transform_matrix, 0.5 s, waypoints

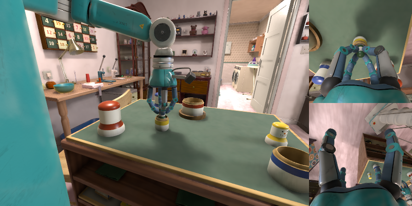R 346 -236 1239, 0 0 -100, 0 100 0, 126, tips 0 -73 123, 72 0 123, 0 72 123, -72 0 123. L 388 392 1051, 0 0 -100, -50 -86 1, 14, tips 0 14 122, 13 0 123, 0 -13 123, -14 0 123. Base. Head 54 17. Camera 131 76 1201, 56 77 -30, 81 -59 0
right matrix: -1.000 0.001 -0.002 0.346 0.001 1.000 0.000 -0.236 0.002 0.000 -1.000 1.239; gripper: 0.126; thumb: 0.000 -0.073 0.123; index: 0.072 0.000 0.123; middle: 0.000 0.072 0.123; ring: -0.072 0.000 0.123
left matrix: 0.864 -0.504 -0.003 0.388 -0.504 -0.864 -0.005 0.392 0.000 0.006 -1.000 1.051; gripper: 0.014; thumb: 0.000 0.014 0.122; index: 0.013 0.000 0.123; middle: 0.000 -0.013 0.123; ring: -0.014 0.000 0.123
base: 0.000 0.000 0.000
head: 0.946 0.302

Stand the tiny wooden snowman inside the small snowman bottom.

right matrix: -1.000 0.000 -0.002 0.346 0.000 1.000 0.001 -0.236 0.002 0.001 -1.000 1.239
left matrix: 0.864 -0.504 -0.004 0.388 -0.504 -0.864 -0.005 0.392 -0.001 0.006 -1.000 1.047; gripper: 0.024; thumb: 0.000 0.020 0.123; index: 0.019 0.000 0.123; middle: 0.000 -0.019 0.123; ring: -0.019 0.000 0.123
head: 0.943 0.302
